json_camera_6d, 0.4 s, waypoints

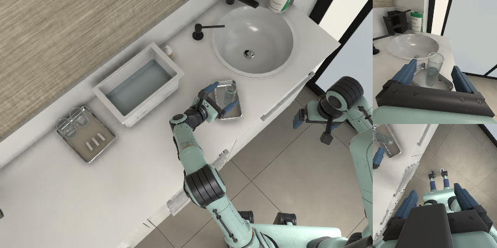R 377 1 1088, -1 33 94, 100 5 -1, 94. L 138 -106 1330, 70 -50 50, 67 70 -24, 87. Camera 1343, 1 -33 -94
{"right": {"position": [0.377, 0.001, 1.088], "rotation": [0.049, -0.943, 0.330, 0.999, 0.048, -0.011], "gripper": 0.094}, "left": {"position": [0.138, -0.106, 1.330], "rotation": [0.231, -0.509, -0.829, 0.675, 0.698, -0.240], "gripper": 0.087}}

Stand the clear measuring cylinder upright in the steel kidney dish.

{"right": {"position": [0.377, 0.001, 1.088], "rotation": [0.049, -0.943, 0.330, 0.999, 0.048, -0.011], "gripper": 0.094}, "left": {"position": [0.114, -0.103, 1.269], "rotation": [0.231, -0.509, -0.829, 0.675, 0.698, -0.240], "gripper": 0.094}}
